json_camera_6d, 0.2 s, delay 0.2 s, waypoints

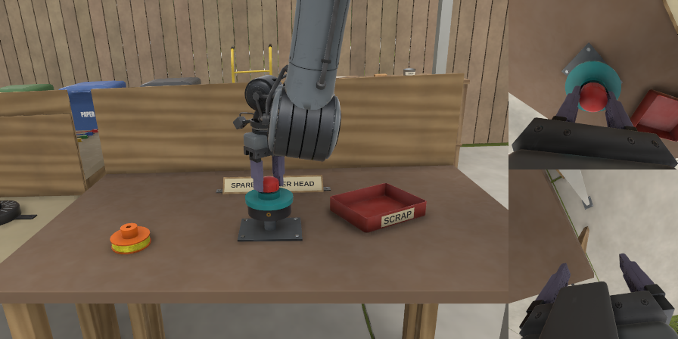R 667 46 784, 5 94 33, 97 3 -25, 94. L 33 31 942, 5 94 33, 84 -22 50, 46. Base. Camera 467, -5 -94 -33
{"right": {"position": [0.667, 0.046, 0.784], "rotation": [0.245, -0.335, 0.910, 0.968, 0.035, -0.247], "gripper": 0.094}, "left": {"position": [0.033, 0.031, 0.942], "rotation": [-0.540, -0.256, 0.802, 0.840, -0.223, 0.495], "gripper": 0.046}, "base": [0.000, 0.000, 0.000]}

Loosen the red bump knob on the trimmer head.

{"right": {"position": [0.667, 0.047, 0.783], "rotation": [0.245, -0.334, 0.910, 0.968, 0.035, -0.247], "gripper": 0.094}, "left": {"position": [0.032, 0.032, 0.941], "rotation": [-0.524, -0.255, 0.813, 0.850, -0.212, 0.482], "gripper": 0.057}, "base": [0.000, 0.000, 0.000]}
